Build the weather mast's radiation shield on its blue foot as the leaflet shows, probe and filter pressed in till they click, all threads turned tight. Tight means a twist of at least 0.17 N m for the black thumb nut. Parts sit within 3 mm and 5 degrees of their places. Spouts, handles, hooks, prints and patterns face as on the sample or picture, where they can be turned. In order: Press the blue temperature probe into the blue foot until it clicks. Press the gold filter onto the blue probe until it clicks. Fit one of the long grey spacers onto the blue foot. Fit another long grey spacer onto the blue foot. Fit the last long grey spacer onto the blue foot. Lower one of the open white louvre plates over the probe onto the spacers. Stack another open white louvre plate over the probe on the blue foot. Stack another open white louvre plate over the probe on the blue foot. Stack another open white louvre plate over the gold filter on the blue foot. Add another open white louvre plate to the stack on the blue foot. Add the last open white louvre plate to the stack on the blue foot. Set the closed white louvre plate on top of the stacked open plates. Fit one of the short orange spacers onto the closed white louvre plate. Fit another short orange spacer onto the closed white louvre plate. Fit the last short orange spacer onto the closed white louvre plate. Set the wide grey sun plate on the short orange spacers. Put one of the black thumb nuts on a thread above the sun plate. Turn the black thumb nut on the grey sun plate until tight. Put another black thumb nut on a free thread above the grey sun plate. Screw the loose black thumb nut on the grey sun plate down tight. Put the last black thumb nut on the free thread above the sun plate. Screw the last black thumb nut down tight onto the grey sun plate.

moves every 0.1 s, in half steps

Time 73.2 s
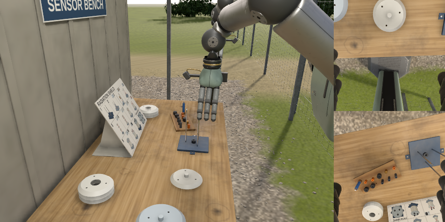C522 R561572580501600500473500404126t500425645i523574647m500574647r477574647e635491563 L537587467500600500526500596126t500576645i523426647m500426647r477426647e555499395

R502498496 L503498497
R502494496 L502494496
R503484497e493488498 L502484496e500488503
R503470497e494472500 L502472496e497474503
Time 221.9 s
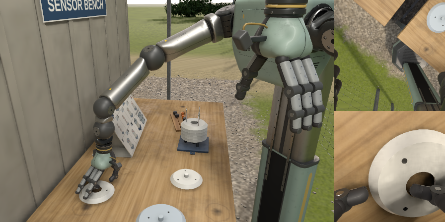C522 R440664458494600493440491421049t500466629i523603629m500532631r477602629e486551511 L545542357499600500456500590126t500576645i523426647m500426647r477426647e620467355

R503508503
hold
hold
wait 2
R503502503t500503500m500497500
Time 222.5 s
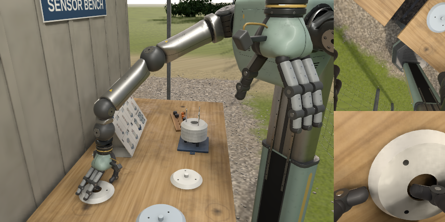C522 R440665458494600493440490421049t500466629i523603629m500532631r477602629e486551510 L545542357499600500456499590126t500576645i523426647m500426647r477426647e620467355

R503504503t500507500m500493500
Rt500510500m500490500
Rt500510500m500495500
Rt500503499m500498499
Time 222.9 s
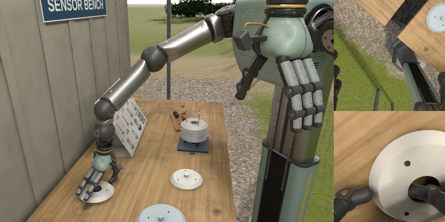C522 R440666458494600493440491420038t500472630i523603629m500528632r477602629e487552510 L545542357499600500456499590126t500576645i523426647m500426647r477426647e619467355

R501500502t500505497i500495504m500491495r500496504
Rt500509495i500494505m500483491r500494505
Rt500510495i500494505m500482492r500494505
Rt500511495i500494505r500494505
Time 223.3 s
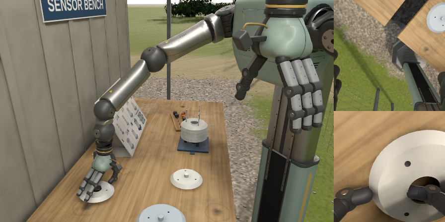C522 R440666458494600493440491420037t500471629i523599632m500526630r477599632e487552510 L545542357499600500456499590126t500576645i523426647m500426647r477426647e619467355

Ri500494505r500494505
R503496503i500494505
R503494503i500494505m500485494r500492506
R503492503t500511496i500494505m500487495r500492506
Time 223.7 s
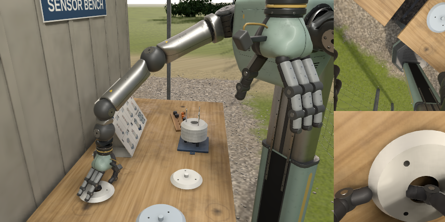C522 R440666458494600493440491421037t500470629i523598633m500525630r477597634e487552510 L545542357499600500456500590126t500576645i523426647m500426647r477426647e620467355

R503490503e496490493
R503486503i500493505
R504476505500496500500
R519456515500480500500
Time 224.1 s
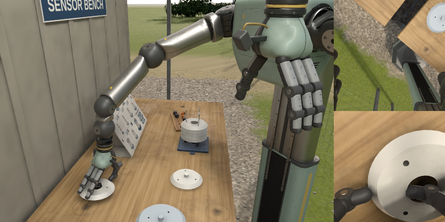C522 R441662459494600493442491419037t500470630i523597634m500525631r477596635e485549512 L545542357499600500456499590126t500576645i523426647m500426647r477426647e620466355

R535436528499462498500
R551426543499448498500
R562428549500438500500
R566428554500432500500
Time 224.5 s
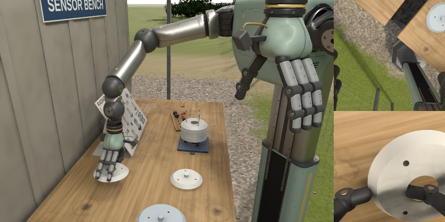C522 R452647467497600491480490403037t500470630i523597634m500525631r477596635e479537531 L545542358499600500456499590126t500576645i523426647m500426647r477426647e620467355

R565432550500428500500e491438566
R565432550500426500500
R565430550502424499500
R565430550502424499500
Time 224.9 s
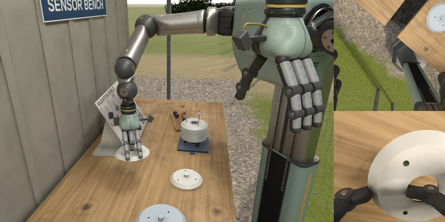C522 R466632478503600491534491406037t500470630i523597634m500525631r477596635e478524546 L545542357499600500456499590126t500576645i523426647m500426647r477426647e619467355

R564430548500428500500t500511495m500489495r500495504
R562430549502434499500e511450543
R559432546502440499500e513454539
R551442540502450499500e513466536
